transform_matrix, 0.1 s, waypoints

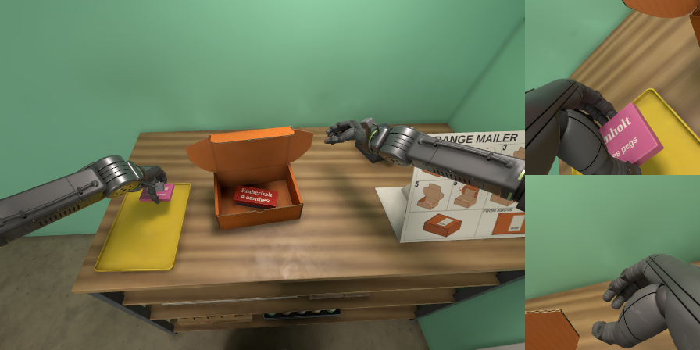R 645 -221 185, 31 75 -58, 92 -38 0, 24, tips 13 21 105, 18 58 105, 4 57 105, -10 58 102, -23 60 92. L 561 269 78, 0 0 -100, -100 3 0, 50, tips 12 -3 105, 18 -66 105, 3 -67 105, -11 -67 102, -23 -62 92. Base. Head -3 49. Camera 132 -4 630, 65 -3 -76, -5 -100 0
right matrix: 0.225 0.924 0.310 0.645 0.534 -0.383 0.753 -0.221 0.815 -0.004 -0.580 0.185; gripper: 0.024; thumb: 0.013 0.021 0.105; index: 0.018 0.058 0.105; middle: 0.004 0.057 0.105; ring: -0.010 0.058 0.102; little: -0.023 0.060 0.092
left matrix: -0.033 -0.999 0.004 0.561 -0.999 0.033 0.002 0.269 -0.002 -0.004 -1.000 0.078; gripper: 0.050; thumb: 0.012 -0.003 0.105; index: 0.018 -0.066 0.105; middle: 0.003 -0.067 0.105; ring: -0.011 -0.067 0.102; little: -0.023 -0.062 0.092
base: 0.000 0.000 0.000
head: -0.052 0.861

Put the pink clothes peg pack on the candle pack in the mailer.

right matrix: 0.225 0.924 0.310 0.645 0.535 -0.383 0.753 -0.221 0.815 -0.004 -0.580 0.185; gripper: 0.023; thumb: 0.013 0.020 0.104; little: -0.023 0.059 0.092
left matrix: -0.026 -1.000 0.002 0.531 -1.000 0.026 0.000 0.219 0.000 -0.002 -1.000 0.110; gripper: 0.036; thumb: 0.013 -0.017 0.105; index: 0.017 -0.056 0.104; middle: 0.003 -0.063 0.105
base: 0.001 0.000 0.000
head: -0.045 0.861
